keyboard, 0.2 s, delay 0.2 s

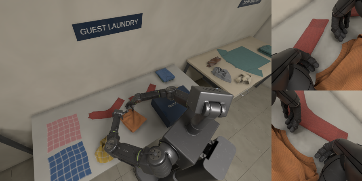R -8 1088 650, 8 96 -27, -83 21 52, 55, tips 13 5 104, 17 73 105, 3 73 105, -11 74 103, -23 74 92. L -91 1087 569, 27 96 -8, 49 -21 -85, 55, tips 12 -5 104, 18 -73 105, 3 -73 106, -10 -73 102, -23 -75 92. Base. Camera 1116, 4 77 64, 100 -5 0

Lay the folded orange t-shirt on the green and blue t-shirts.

R> f1 L> d1
